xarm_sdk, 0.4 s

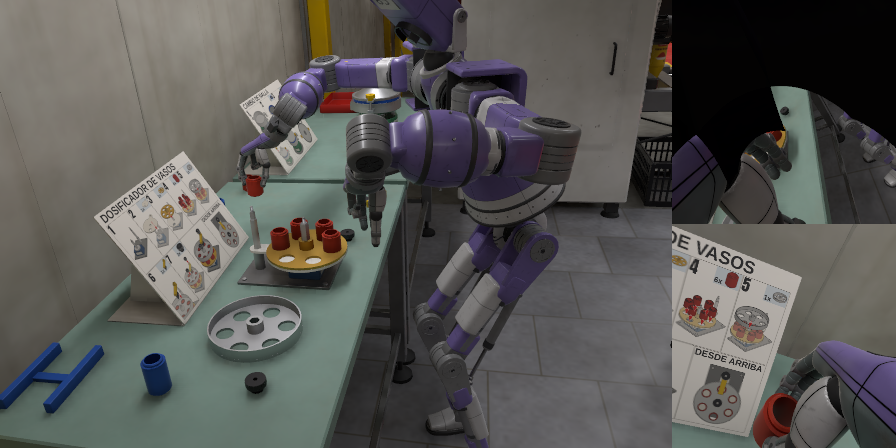R 557 -139 174, 12 17 -98, 84 -55 1, 38, tips 15 20 124, 24 73 125, 6 73 125, -10 43 56. L 330 419 262, 0 0 -100, 0 100 0, 51, tips 15 -14 125, 24 -80 125, 6 -80 126, -10 -40 66. Base. Camera 476 1312 713, -8 -90 -43, -99 13 -8
right.set_servo_cartesian([557.1, -139.4, 174.2, 179.5, -11.8, 57.1])
right.set_gripper_position(340)
right.move_thumb(15.0, 19.7, 124.1)
right.move_index(23.7, 72.9, 124.8)
right.move_middle(6.4, 73.5, 125.1)
right.move_ring(-9.8, 42.7, 55.7)
left.set_servo_cartesian([330.1, 419.2, 262.0, 180.0, 0.0, 179.9])
left.set_gripper_position(454)
left.move_thumb(15.1, -13.7, 124.6)
left.move_index(24.0, -79.9, 125.5)
left.move_middle(6.1, -80.1, 125.6)
left.move_ring(-10.2, -40.3, 65.8)
base.move(0.0, 0.0, 0.0)

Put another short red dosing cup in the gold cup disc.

right.set_servo_cartesian([534.6, -43.0, 201.5, 179.9, -11.8, 66.3])
right.set_gripper_position(210)
right.move_thumb(16.0, 30.5, 122.5)
right.move_index(23.6, 68.4, 124.2)
right.move_middle(6.4, 68.3, 123.8)
right.move_ring(-9.9, 43.4, 55.8)
left.set_servo_cartesian([330.0, 419.2, 262.1, 180.0, 0.0, 179.9])
left.set_gripper_position(455)
left.move_thumb(15.1, -13.3, 124.6)
left.move_index(24.0, -80.1, 125.5)
left.move_ring(-10.2, -40.3, 65.9)
base.move(0.0, -0.2, 0.0)
